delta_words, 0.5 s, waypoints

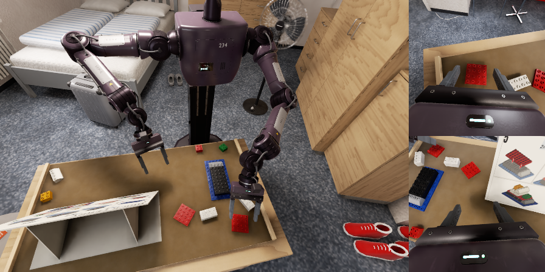R -161 661 386, 34 77 -55, -85 0 -52, 76. L 176 707 211, -7 73 -68, -100 0 10, 78. Base. Camera 781, 4 77 64, 100 -5 0

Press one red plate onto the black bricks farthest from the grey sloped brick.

R right 0 L left 1 down 18 near 6 tipaway 0 B500501500
